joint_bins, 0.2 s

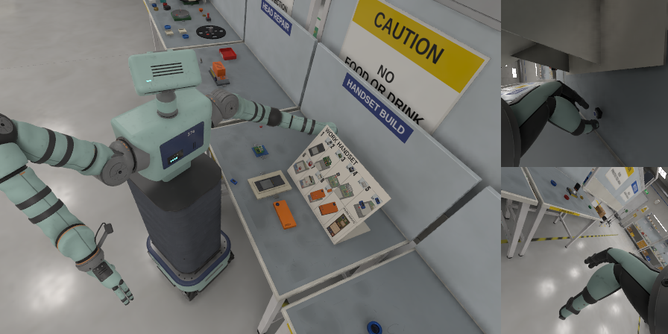R joints 20 147 -51 142 32 -5 98, 308 -411 209, 0 0 -100, 100 0 0, 81, tips 13 -10 103, 18 89 104, 3 90 105. L joints 17 56 11 52 110 -62 -95, 491 641 25, 47 38 -80, -63 78 0, 15, tips 13 -20 104, 13 -58 106, 6 -37 63. Torso joints 271. Base. Camera 706 -397 1041, -40 52 -75, 74 67 8

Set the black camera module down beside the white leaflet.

128 128 128 128 128 128 128 255 128 128 128 128 128 128 128 128 128 130 125 128 122 127 130 123 48 128 128 128 128 128 128 128 128 128 128 128 128 128
